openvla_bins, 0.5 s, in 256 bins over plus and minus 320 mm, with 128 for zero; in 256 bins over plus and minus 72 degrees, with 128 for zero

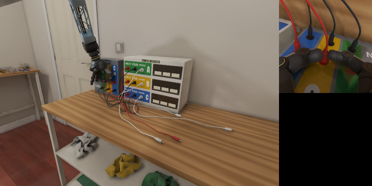R -256 -89 1063, 31 85 42, -88 8 47, 7, tips 0 -17 159, 30 126 156, 0 14 161, -30 127 155. Camera 1222, 3 -94 -33

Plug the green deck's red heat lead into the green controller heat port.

120 122 89 128 139 134 27 128 126 128 128 128 128 128 130 128 128 127 129
